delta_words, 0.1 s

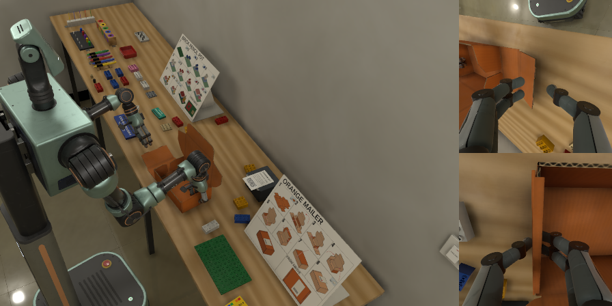R -42 1360 1135, 1 100 7, -64 -5 77, 5, tips 0 -12 145, 12 11 145, -12 9 145. L -303 1326 1426, 38 86 -34, -53 50 68, 35, tips 0 27 146, 12 -25 147, -12 -25 146. Base. Camera 2158, 4 69 72, 100 -6 0

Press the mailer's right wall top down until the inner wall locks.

R down 1 tipaway 0 close 5t500510496i500495498m500493497 L right 1 down 3 away 1 tipaway 1 close 1t500500500i500500500m500500500 B500500500
